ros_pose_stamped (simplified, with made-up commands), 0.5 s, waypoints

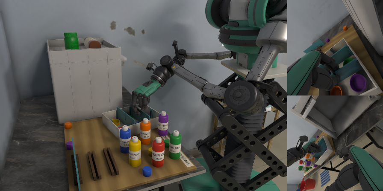R 305 -161 834, -4 98 -20, 93 -3 -37, 96, tips 15 -12 123, 21 106 124, 4 106 125, -13 107 122, -28 104 102. L 478 75 760, 12 10 -99, -86 -48 -15, 3, tips 14 -38 123, 23 -55 125, 6 -56 125, -10 -43 56, -22 -41 51. Base. Camera 528 879 1146, -8 -93 -37, -100 8 1
right_pose: {position: {x: 0.3047, y: -0.1610, z: 0.8340}, orientation: {x: -0.631, y: -0.447, z: -0.343, w: 0.534}}
right_gripper: {position: 0.0960}
right_thumb: {thumb_x: 0.0150, thumb_y: -0.0120, thumb_z: 0.1231}
right_index: {index_x: 0.0211, index_y: 0.1057, index_z: 0.1242}
right_middle: {middle_x: 0.0040, middle_y: 0.1063, middle_z: 0.1253}
right_ring: {ring_x: -0.0125, ring_y: 0.1067, ring_z: 0.1216}
right_little: {little_x: -0.0281, little_y: 0.1044, little_z: 0.1022}
left_pose: {position: {x: 0.4780, y: 0.0753, z: 0.7601}, orientation: {x: -0.861, y: 0.503, z: -0.026, w: 0.072}}
left_gripper: {position: 0.0026}
left_thumb: {thumb_x: 0.0140, thumb_y: -0.0379, thumb_z: 0.1233}
left_index: {index_x: 0.0235, index_y: -0.0552, index_z: 0.1254}
left_middle: {middle_x: 0.0057, middle_y: -0.0558, middle_z: 0.1249}
left_ring: {ring_x: -0.0098, ring_y: -0.0429, ring_z: 0.0556}
left_little: {little_x: -0.0218, little_y: -0.0415, little_z: 0.0509}
base: {forward: 0.0000, left: 0.0000, turn_left: 0.000}

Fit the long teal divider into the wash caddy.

right_pose: {position: {x: 0.3049, y: -0.1610, z: 0.8338}, orientation: {x: -0.631, y: -0.447, z: -0.343, w: 0.534}}
right_thumb: {thumb_x: 0.0149, thumb_y: -0.0120, thumb_z: 0.1231}
left_pose: {position: {x: 0.5058, y: 0.1132, z: 0.8011}, orientation: {x: -0.854, y: 0.516, z: -0.025, w: 0.062}}
left_gripper: {position: 0.0156}
left_thumb: {thumb_x: 0.0150, thumb_y: -0.0310, thumb_z: 0.1236}
left_index: {index_x: 0.0235, index_y: -0.0632, index_z: 0.1249}
left_middle: {middle_x: 0.0057, middle_y: -0.0618, middle_z: 0.1253}
left_ring: {ring_x: -0.0098, ring_y: -0.0405, ring_z: 0.0636}
left_little: {little_x: -0.0208, little_y: -0.0395, little_z: 0.0574}
base: {forward: 0.0001, left: -0.0001, turn_left: 0.000}
